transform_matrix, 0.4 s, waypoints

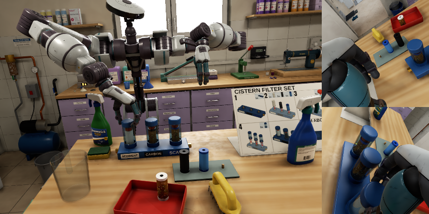R 669 10 162, 0 0 -100, 38 92 0, 50, tips 22 23 153, 31 93 155, 6 92 154. L 507 369 294, 0 -1 -100, -100 -2 0, 46, tips 21 -25 153, 30 -91 155, 6 -91 154. Base. Camera 1613 166 522, -95 0 -31, 2 100 -7
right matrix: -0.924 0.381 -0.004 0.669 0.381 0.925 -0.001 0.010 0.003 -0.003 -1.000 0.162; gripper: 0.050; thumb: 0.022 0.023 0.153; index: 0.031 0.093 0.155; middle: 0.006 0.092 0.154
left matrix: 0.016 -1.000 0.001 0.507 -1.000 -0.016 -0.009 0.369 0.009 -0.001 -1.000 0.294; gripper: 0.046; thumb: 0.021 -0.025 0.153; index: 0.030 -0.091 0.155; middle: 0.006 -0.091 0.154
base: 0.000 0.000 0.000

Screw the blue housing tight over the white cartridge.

right matrix: -0.950 0.311 -0.004 0.670 0.311 0.950 -0.002 0.010 0.003 -0.003 -1.000 0.161; gripper: 0.053; thumb: 0.022 0.020 0.153; index: 0.031 0.095 0.155; middle: 0.005 0.094 0.154
left thumb: 0.021 -0.024 0.153
